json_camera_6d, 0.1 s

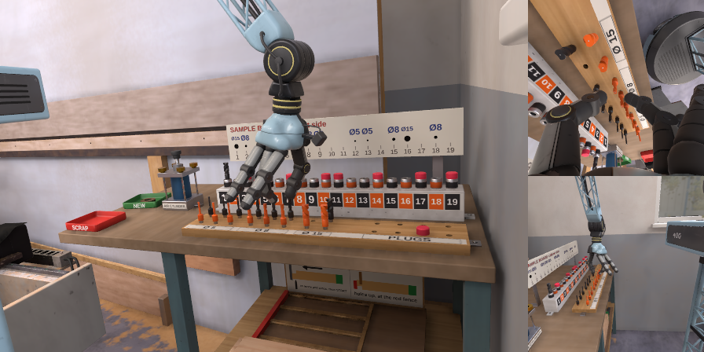R 39 36 839, -4 95 31, -75 18 -64, 30, tips 0 -28 176, 30 125 157, 0 25 178, -30 118 163. Base. Camera 311, -10 -97 -20
{"arm": {"position": [0.039, 0.036, 0.839], "rotation": [0.661, 0.258, -0.705, -0.749, 0.178, -0.638], "gripper": 0.030, "thumb": [0.000, -0.028, 0.176], "index": [0.030, 0.125, 0.157], "middle": [0.000, 0.025, 0.178], "ring": [-0.030, 0.118, 0.163]}, "base": [0.000, 0.000, 0.000]}

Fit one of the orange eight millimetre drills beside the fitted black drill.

{"arm": {"position": [0.039, 0.044, 0.842], "rotation": [0.661, 0.258, -0.705, -0.750, 0.178, -0.637], "gripper": 0.027, "thumb": [0.000, -0.026, 0.176], "index": [0.030, 0.125, 0.157], "middle": [0.000, 0.024, 0.179], "ring": [-0.030, 0.124, 0.157]}, "base": [0.000, 0.000, 0.000]}
